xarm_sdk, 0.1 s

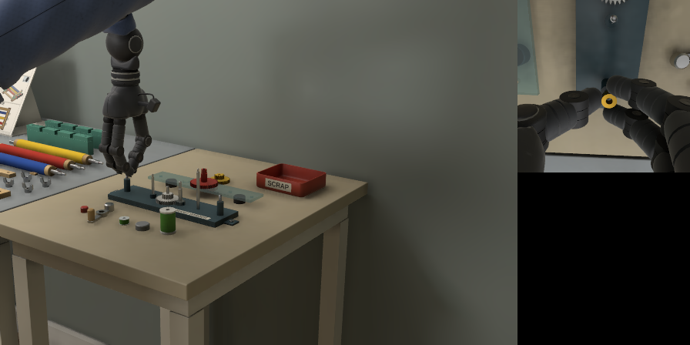R 677 10 71, 0 0 -100, -99 -15 0, 1, tips 0 -13 176, 15 12 178, -15 10 178. Base. Camera -244 -1187 506, 72 64 -29, 67 -74 2
arm.set_servo_cartesian([676.6, 9.9, 71.5, 179.8, 0.2, -81.5])
arm.set_gripper_position(6)
arm.move_thumb(0.0, -12.5, 176.5)
arm.move_index(15.2, 11.9, 177.7)
arm.move_middle(-15.2, 10.3, 177.6)
base.move(0.0, 0.0, 0.0)

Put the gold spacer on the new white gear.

arm.set_servo_cartesian([679.3, -6.2, 90.4, 179.8, 0.2, -81.5])
arm.set_gripper_position(0)
arm.move_thumb(0.0, -8.9, 175.2)
arm.move_index(15.2, 9.4, 176.6)
arm.move_middle(-15.2, 9.3, 177.6)
